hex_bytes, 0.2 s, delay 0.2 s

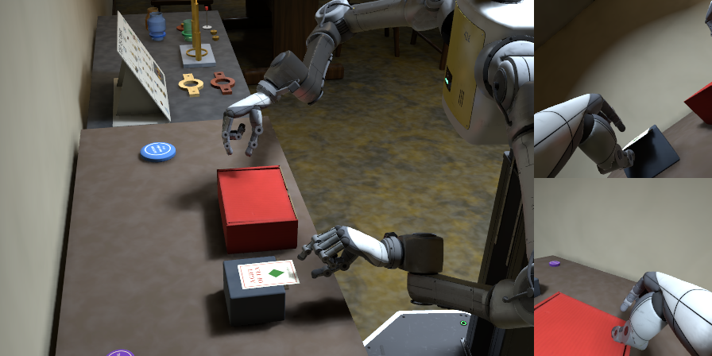R -61 797 1465, -8 90 -43, -97 -17 -18, 17, tips 15 27 134, 16 74 136, 7 47 80, -11 44 71. L 97 857 1098, -84 51 -15, 51 86 8, 21, tips 14 -25 134, 16 -78 136, 7 -47 80, -11 -43 71. Base. Camera 948, 0 51 86, 100 -1 0

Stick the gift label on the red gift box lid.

800800800800800800D5C8008008008008008008008008008008008007F87C18BC81C7FC802DE28087EF80080282A801800800800800800800800800800
